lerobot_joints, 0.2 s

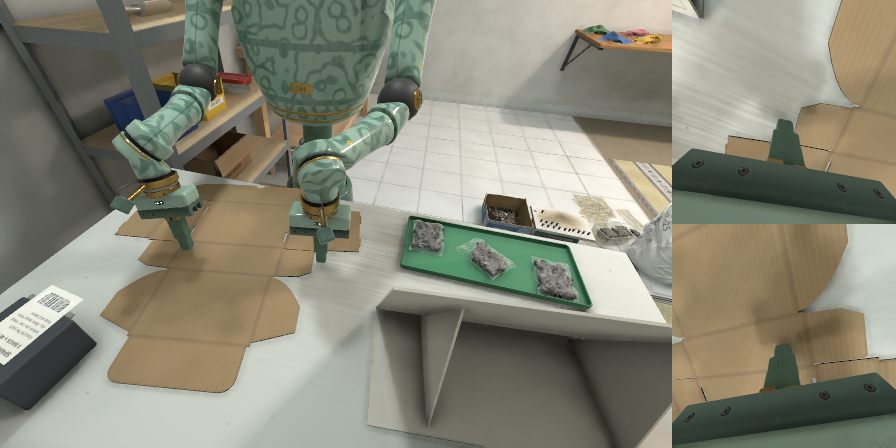R joints 29 2 -14 67 45 -95 33, 525 -149 834, 18 19 -97, 13 -98 -16, 0. L joints 33 4 -28 65 51 -109 66, 488 138 828, 2 0 -100, 13 -99 0, 0. Torso joints 440. Base. Camera 903 255 1297, -73 -15 -66, -22 98 1
{"right_j1.pos": 29.5, "right_j2.pos": 1.9, "right_j3.pos": -14.0, "right_j4.pos": 66.8, "right_j5.pos": 45.0, "right_j6.pos": -95.3, "right_j7.pos": 33.4, "right_grip.pos": 0, "left_j1.pos": 32.7, "left_j2.pos": 3.5, "left_j3.pos": -28.4, "left_j4.pos": 65.3, "left_j5.pos": 50.5, "left_j6.pos": -108.6, "left_j7.pos": 66.3, "left_grip.pos": 0, "t1.pos": 440.1, "forward.pos": 0.0, "left.pos": 0.0, "turn_left.pos": 0.0}

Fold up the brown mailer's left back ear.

{"right_j1.pos": 29.8, "right_j2.pos": 2.0, "right_j3.pos": -14.6, "right_j4.pos": 64.2, "right_j5.pos": 44.2, "right_j6.pos": -92.3, "right_j7.pos": 31.9, "right_grip.pos": 0, "left_j1.pos": 33.1, "left_j2.pos": 3.4, "left_j3.pos": -29.2, "left_j4.pos": 62.7, "left_j5.pos": 49.4, "left_j6.pos": -105.3, "left_j7.pos": 64.7, "left_grip.pos": 0, "t1.pos": 440.1, "forward.pos": 0.1, "left.pos": -0.1, "turn_left.pos": 0.0}
